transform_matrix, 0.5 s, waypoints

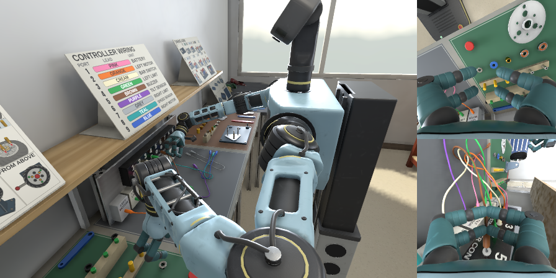R 543 -133 143, -1 90 -43, 0 43 90, 0, tips 19 -5 108, 19 5 108, -19 6 109, -19 -6 109. L 329 329 172, 0 0 -100, 38 92 0, 26, tips 19 21 109, 19 -21 109, -19 -21 109, -19 21 109. Base. Camera 99 666 660, 28 -85 -44, -96 -29 -4
right matrix: -1.000 -0.003 -0.007 0.543 -0.008 0.427 0.904 -0.133 0.000 0.904 -0.427 0.143; gripper: 0.000; thumb: 0.019 -0.005 0.108; index: 0.019 0.005 0.108; middle: -0.019 0.006 0.109; ring: -0.019 -0.006 0.109
left matrix: -0.923 0.385 0.003 0.329 0.385 0.923 -0.003 0.329 -0.004 -0.002 -1.000 0.172; gripper: 0.026; thumb: 0.019 0.021 0.109; index: 0.019 -0.021 0.109; middle: -0.019 -0.021 0.109; ring: -0.019 0.021 0.109
base: 0.000 0.000 0.000

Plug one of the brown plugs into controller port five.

right matrix: -0.990 -0.004 -0.141 0.547 -0.130 0.425 0.896 -0.138 0.056 0.905 -0.422 0.146; thumb: 0.019 0.004 0.101; index: 0.019 -0.009 0.096; middle: -0.019 -0.008 0.095; ring: -0.019 0.008 0.096
left matrix: -0.926 0.377 0.000 0.329 0.377 0.926 -0.004 0.329 -0.002 -0.004 -1.000 0.172; gripper: 0.027; middle: -0.019 -0.020 0.109
